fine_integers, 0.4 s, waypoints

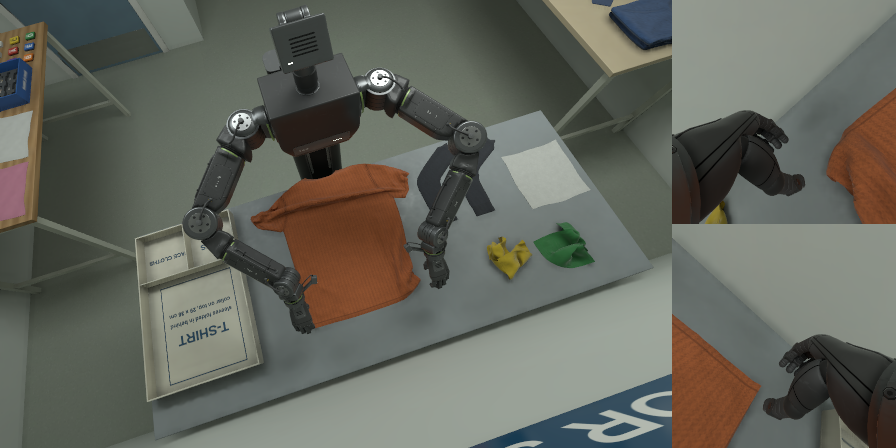R 621 -224 122, 0 0 -100, 100 -1 0, 45, tips 13 10 104, 18 68 105, 4 68 105, -10 69 102, -23 70 92. L 621 215 121, 0 0 -100, -100 0 0, 46, tips 13 -10 104, 17 -68 105, 4 -68 105, -11 -68 102, -23 -70 92. Base. Camera 733 -86 1187, -35 5 -93, 31 95 -7
62141,-22418,12154,22270,22145,30,4516,1258,1024,10407,1806,6789,10502,360,6811,10477,-1040,6895,10222,-2337,7032,9179,62131,21479,12118,22186,-22240,-34,4574,1274,-1000,10400,1749,-6825,10512,363,-6843,10495,-1062,-6836,10243,-2320,-7047,9197,0,0,0

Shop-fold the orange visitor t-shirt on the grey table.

62003,-22449,12184,22268,22135,45,4511,1265,1032,10408,1756,6862,10469,364,6807,10473,-1037,6900,10218,-2302,7054,9192,62054,21502,12221,22192,-22251,-22,4559,1281,-1015,10401,1741,-6886,10478,397,-6911,10468,-1059,-6853,10245,-2312,-7053,9194,1288,1,2
